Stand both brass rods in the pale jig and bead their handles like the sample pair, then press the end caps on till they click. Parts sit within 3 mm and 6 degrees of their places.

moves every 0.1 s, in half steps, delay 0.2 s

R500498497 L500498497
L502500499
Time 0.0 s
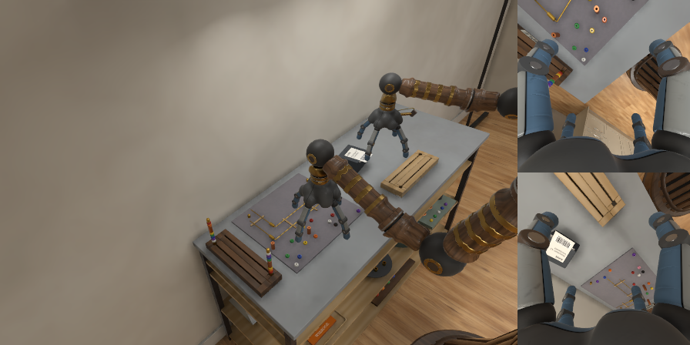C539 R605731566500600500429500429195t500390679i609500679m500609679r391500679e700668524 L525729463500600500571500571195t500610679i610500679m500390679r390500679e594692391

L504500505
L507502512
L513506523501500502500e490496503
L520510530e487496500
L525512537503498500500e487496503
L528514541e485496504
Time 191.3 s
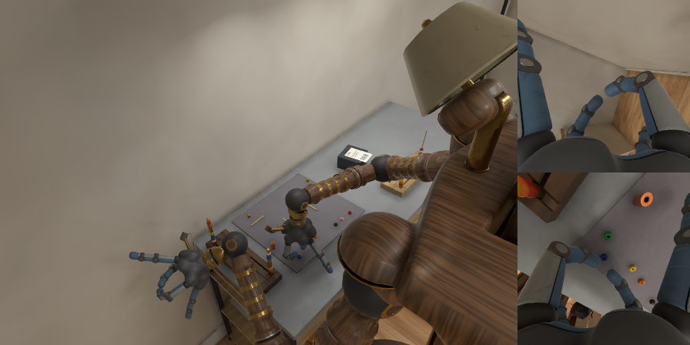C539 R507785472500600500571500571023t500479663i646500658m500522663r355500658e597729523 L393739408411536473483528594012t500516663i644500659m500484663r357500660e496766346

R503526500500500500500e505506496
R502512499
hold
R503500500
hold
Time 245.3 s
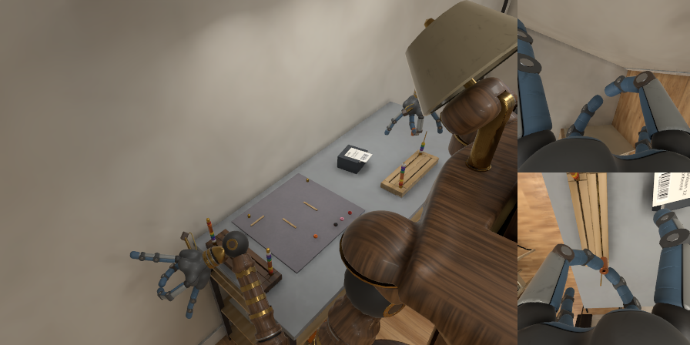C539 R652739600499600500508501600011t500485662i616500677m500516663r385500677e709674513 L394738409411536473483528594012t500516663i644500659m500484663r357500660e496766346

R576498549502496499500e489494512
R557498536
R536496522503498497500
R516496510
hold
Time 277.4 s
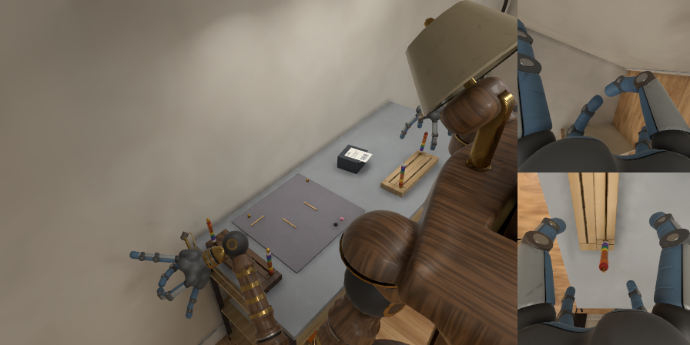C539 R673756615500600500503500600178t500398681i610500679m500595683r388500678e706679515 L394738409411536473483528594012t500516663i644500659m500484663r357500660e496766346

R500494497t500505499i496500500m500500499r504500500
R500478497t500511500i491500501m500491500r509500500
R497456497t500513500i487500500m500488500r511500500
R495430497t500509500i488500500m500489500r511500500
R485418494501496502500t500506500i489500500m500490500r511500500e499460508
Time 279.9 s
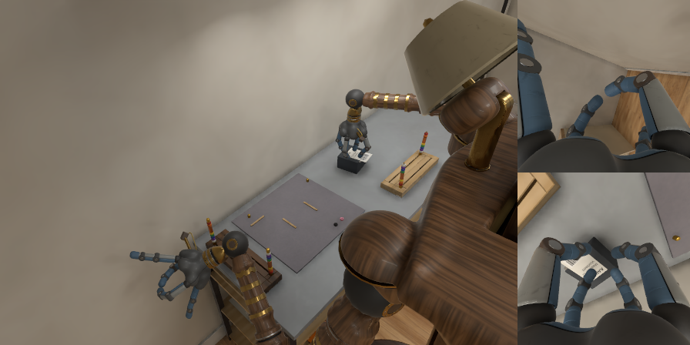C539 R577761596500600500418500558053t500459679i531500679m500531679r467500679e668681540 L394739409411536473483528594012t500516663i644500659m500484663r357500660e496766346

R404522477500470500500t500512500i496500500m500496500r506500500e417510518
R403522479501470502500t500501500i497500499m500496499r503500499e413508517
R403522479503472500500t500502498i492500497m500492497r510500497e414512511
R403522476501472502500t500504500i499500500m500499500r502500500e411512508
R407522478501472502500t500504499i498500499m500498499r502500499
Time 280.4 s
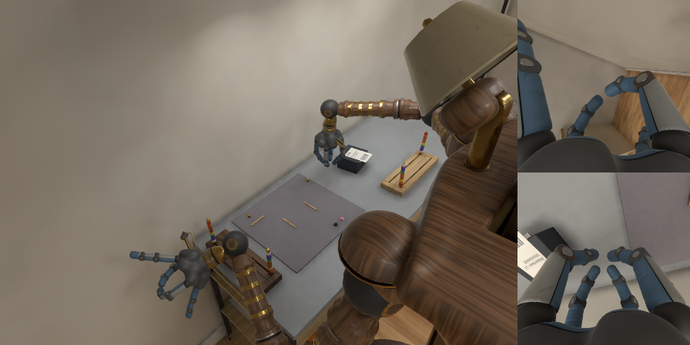C539 R550769591500600500405501532030t500472679i522500679m500521679r477500679e646684546 L393738409411536473483528594012t500516663i644500659m500484663r357500660e496766346

R417518480501476502500t500505498i496500497m500495497r504500497
R436512485501482502500t500502501i502500501m500503501r498500501
R458508490501488502500t500501500i500499500m499500500r501500500
R481502492501494502500t500503499i497500499m500497499r504500499
R496498495t500500501i502500501m500502501r499500501
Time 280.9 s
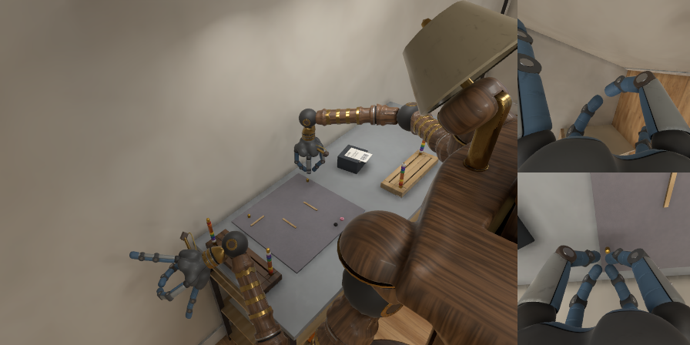C539 R528774587500600500401500511021t500478678i518500677m500518677r481500677e624687547 L393739409411536473483528594012t500516663i644500659m500484663r357500660e496766346

Ri504500502m500504502r496500502
Rm500505502r495500502
hold
hold
R500514497
R502530496e485514497
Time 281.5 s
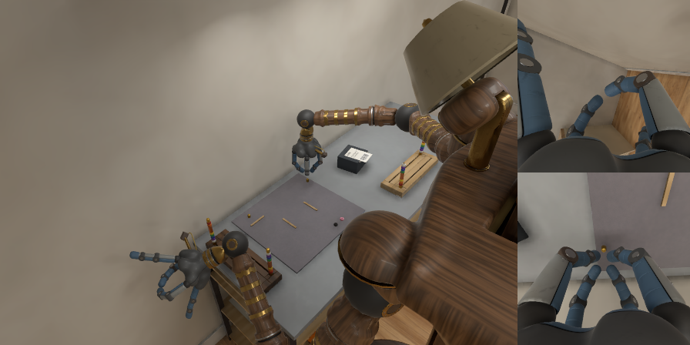C539 R526774587500600500400500509024t500478679i521500679m500521679r479500679e622688547 L393739409411536473483528594012t500516663i644500659m500484663r357500660e496766346

R502546496e485520494
R502550499e484526493
R502544496e482524494
R502530496
R502514499
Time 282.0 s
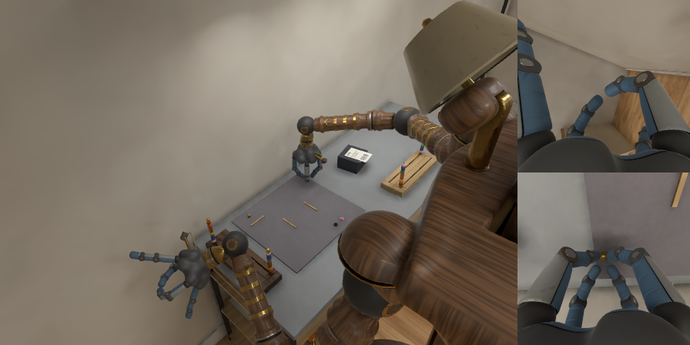C539 R526784586500600500400500509024t500478679i522500679m500521679r478500679e621692546 L393739409411536473483528594012t500516663i644500659m500484663r357500660e496766346

R502502499
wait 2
Rt500500499
hold
R503498497
R503498497
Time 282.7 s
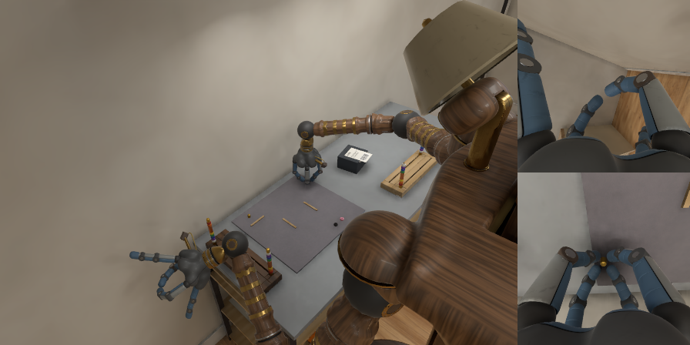C539 R526788586500600500400500509024t500478679i522500679m500521679r478500679e620694545 L393739409411536473483528594012t500516663i644500659m500484663r357500660e496766346

Rt500500501
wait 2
Rt500503500i497500500m500497500r503500500
Rt500506500i495500500m500495500r505500500
Ri494500500m500495500
Rt500506500i494500500m500494500r505500500
Rt500506500i494500500m500494500r505500500
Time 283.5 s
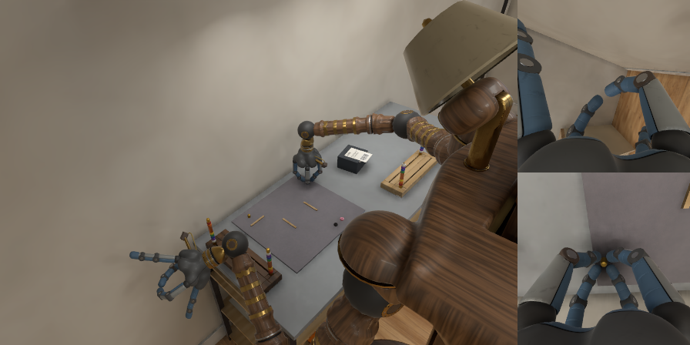C539 R527788586500600500400500509019t500481679i520500679m500520679r480500679e620694545 L393739409411536473483528594012t500516663i644500659m500484663r357500660e496766346

Rt500506500i494500500m500494500r505500500
Rt500502499i497500499m500497499r502500499
R502502499t500509494i487500492m500487492r512500493
Rt500516489i477500484m500476484r523500485
Rt500521486i470500479m500470479r529500480
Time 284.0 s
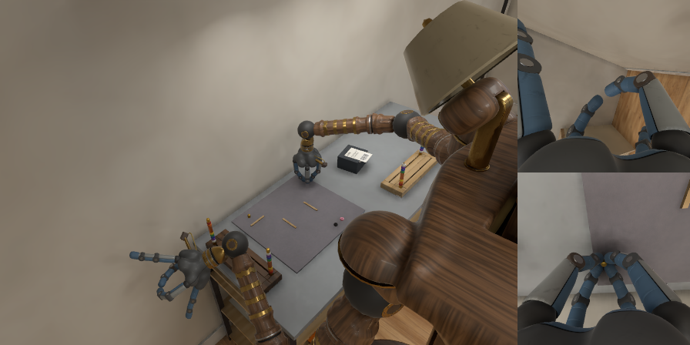C539 R527788586500600500400500509010t500486681i515500681m500515681r485500680e620694545 L393738408411536473483528594012t500516663i644500659m500484663r357500660e496766346

Ri472499480
Rm501471480r528501481
Rm502471480
Ri473498481
R502496499
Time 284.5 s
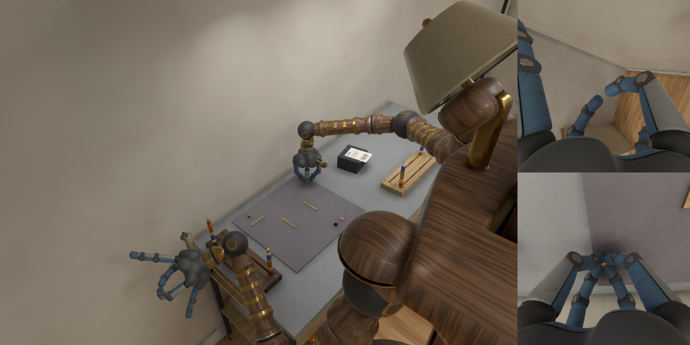C539 R527789586500600500400500509007t500487679i513501678m499514679r486499678e620694545 L393739409411536473483528594012t500516663i644500659m500484663r357500660e496766346

R500478497
R503454497500498500500
R513430494500494500500
R526416491500488500500e530458512
R551430484499478498500e553460508
R570452479499468498500e569474503
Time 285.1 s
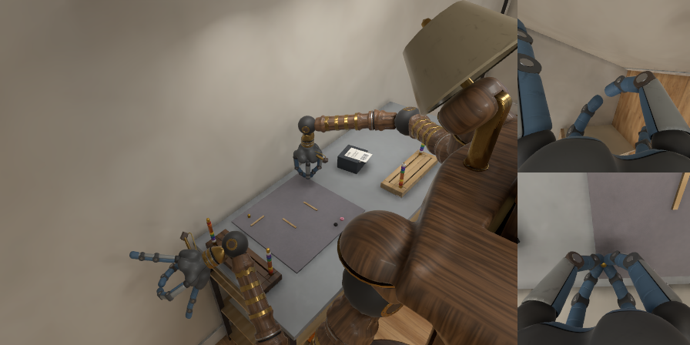C539 R528780586500600500400500507007t500487679i513501678m499514679r486499678e624690546 L393739409411536473483528594012t500516663i644500659m500484663r357500660e496766346

R579468477499464498500e576482498
R580472478499464498500e577484494
R580472478499464498500i473497482m503471480r528502481e573482492
R579472477497464500500e574478489
R578472475497464500500
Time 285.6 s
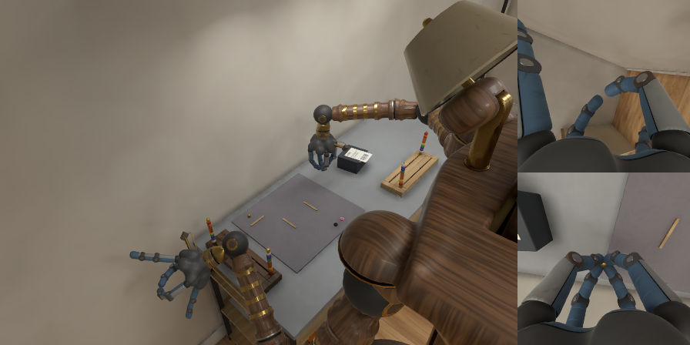C539 R546766581500600501402500479007t500487679i513501678m499514679r486499678e644682547 L394738409411536473483528594012t500516663i644500659m500484663r357500660e496766346

R581472476499464498500
R581472476499464498500
R579472477499464498500
R578470478499464498500e565474475
R578470478499464498500e567472471
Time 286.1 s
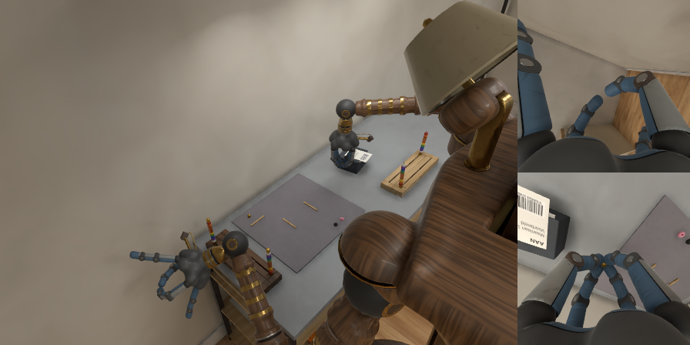C539 R568759575500600501416500446007t500487679i513500679m500514679r486500678e667677541 L394738409411536473483528594012t500516663i644500659m500484663r357500660e496766346

R578472475499464498500e564478468
R578472475499464498500e566478464
R579472477499466498500e562478462
R579470477499466498500e566476457
R578470478500464500500e563474454
